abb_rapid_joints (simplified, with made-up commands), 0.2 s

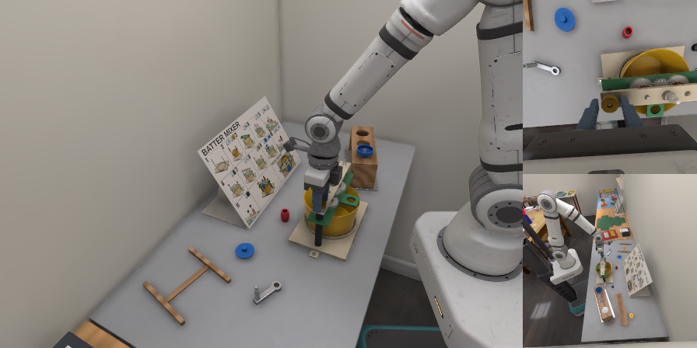R joints 20 12 134 0 35 5, 398 -121 174, 0 0 -100, -42 -91 0, 38. Torso joints 527. Base. Camera 469 514 741, 9 -80 -60, -100 -7 -7
MoveAbsJ [19.6,11.7,133.8,-0.1,34.7,5.4], v10, fine, tool0;
g_MoveTo 38.3;
Set_torso [526.8];
Set_base [0.0,0.0,0.0];

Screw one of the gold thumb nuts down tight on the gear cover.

MoveAbsJ [19.5,11.8,133.8,-0.3,34.6,-23.4], v10, fine, tool0;
